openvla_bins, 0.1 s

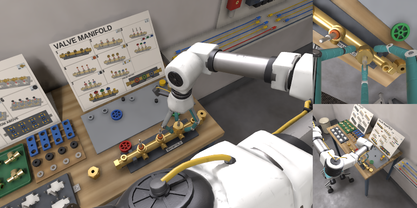R 81 84 801, 4 59 81, 80 -51 33, 46, tips 0 -30 199, 25 15 199, -26 15 199. Base. Camera 769, -3 -59 -81

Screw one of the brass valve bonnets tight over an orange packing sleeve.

129 128 128 127 105 96 67 128 128 128 128 128 128 128 128 128 128 128 128
